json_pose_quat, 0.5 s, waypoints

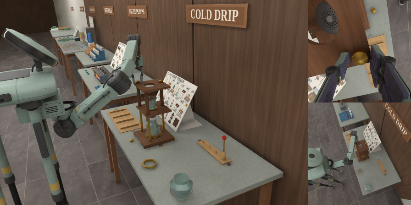R 687 175 392, 1 7 -100, -96 29 1, 36. Base. Camera 211 -1287 854, 34 86 -38, 92 -39 -7
{"arm": {"position": [0.687, 0.175, 0.392], "rotation": [0.024, -0.596, 0.802, 0.023], "gripper": 0.036}, "base": [0.000, 0.000, 0.000]}

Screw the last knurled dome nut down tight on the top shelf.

{"arm": {"position": [0.685, 0.170, 0.417], "rotation": [0.027, -0.596, 0.802, 0.023]}}
